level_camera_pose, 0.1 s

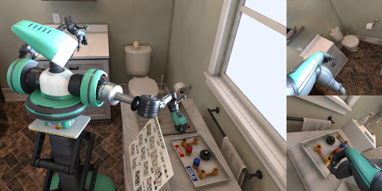R 267 971 1067, -1 100 0, 59 1 -81, 8, tips 15 36 124, 24 59 125, 6 58 125, -10 43 56, -22 42 50. L -394 648 1535, 0 100 0, -22 0 -97, 96, tips 15 12 123, 21 -106 124, 4 -106 125, -13 -107 122, -28 -104 102. Base. Camera 1884, 3 56 83, 100 -4 0
R567743517499600500559501419008t500500500i500500500m500500500r500500500l500500500 L401662634500600500478500403096t500500500i500500500m500500500r500500500l500500500 B500500500

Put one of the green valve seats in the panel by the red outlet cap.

R573745511499600500557501418000t501510497i499495498m500495498r500499500l501499500
